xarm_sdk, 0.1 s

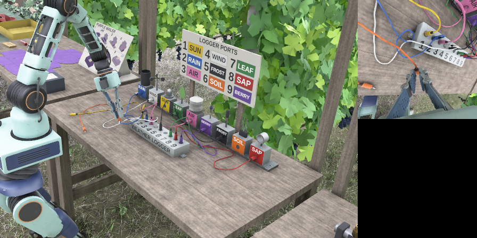R 435 32 101, 7 -41 -91, 58 -72 37, 11. Base. Camera -453 -1362 922, 60 66 -45, 76 -65 5
arm.set_servo_cartesian([435.3, 31.6, 101.4, 157.6, 10.9, 34.4])
arm.set_gripper_position(70)
base.move(0.0, 0.0, 0.0)

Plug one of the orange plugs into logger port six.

arm.set_servo_cartesian([466.3, -18.7, 117.0, 157.0, -5.9, 27.2])
arm.set_gripper_position(0)
base.move(0.2, 0.1, 0.0)
